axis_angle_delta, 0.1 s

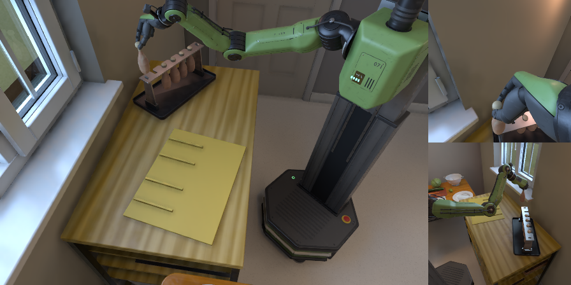R 531 -642 346, 48 -20 -86, -31 -95 4, 9, tips 15 30 124, 15 62 125, 7 45 63, -11 43 56. Base. Camera 973 243 913, -44 -48 -76, -75 67 1

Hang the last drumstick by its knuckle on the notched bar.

position: -2.8 -4.4 -0.8; rotation: -0.25 -0.10 -0.96 6.8; gripper: 0.0; thumb: 0.2 1.9 -0.6; index: 0.3 -1.7 -0.6; middle: 0.0 0.0 0.0; ring: 0.0 0.0 0.1
